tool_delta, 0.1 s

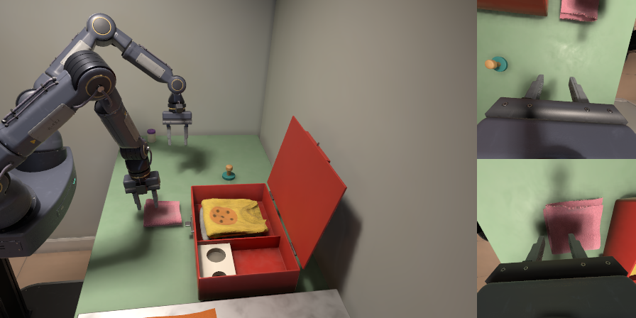R -259 757 933, 12 99 2, 98 -12 16, 47. L -194 647 1197, 5 96 -27, -99 0 -17, 51. Base. Camera 815, 4 51 86, 100 -7 0

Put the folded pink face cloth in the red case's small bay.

R500499513 L500500500
